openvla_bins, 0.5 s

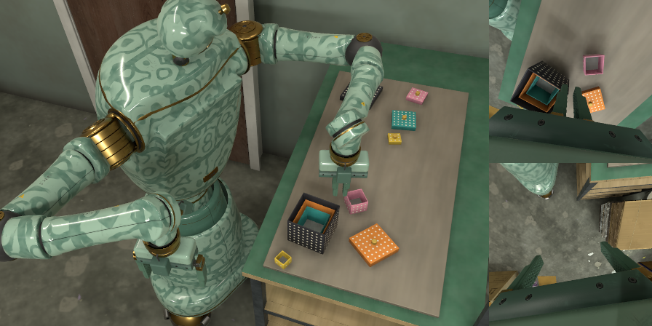R -144 233 1057, 7 67 74, 98 11 -19, 110. L 235 67 1257, 6 68 73, 99 2 -10, 12. Camera 1121, -7 -67 -74

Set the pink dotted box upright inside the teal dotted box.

128 128 128 128 128 128 255 165 119 151 125 90 86 28
